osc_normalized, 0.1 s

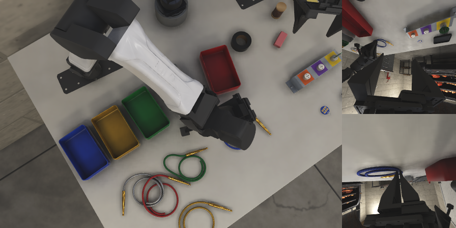R 382 -1 13, 6 72 -69, -100 8 0, 4. L 291 223 171, 51 -33 -79, 57 82 3, 75. Camera 418 -210 720, -18 8 -98, 46 89 -1

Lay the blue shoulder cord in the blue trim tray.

[0.023, 0.037, 0.020, 0.004, 0.003, -0.005, 1.00, 0.000, 0.000, 0.000, 0.000, 0.000, 0.000, -1.00]
